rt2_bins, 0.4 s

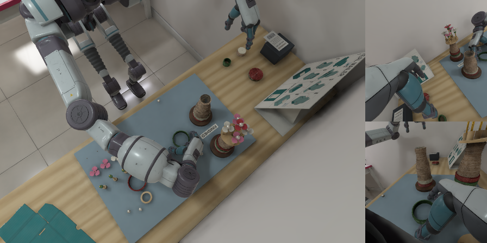R 834 -33 29, -61 -1 -80, -1 100 -1, 69, tips 22 -3 153, 21 118 155, 8 55 93. L 679 361 294, 0 0 -100, -100 0 0, 68, tips 22 2 154, 21 -118 155, 9 -54 92. Base. Camera 1005 -210 949, -25 24 -94, 62 79 4

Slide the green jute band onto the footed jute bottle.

0 128 128 128 128 128 128 119 128 132 128 128 124 128 128 128 126 128 128 128 128 128 128 109 128 128 128 128 128 128 128 128 128 128 128 128
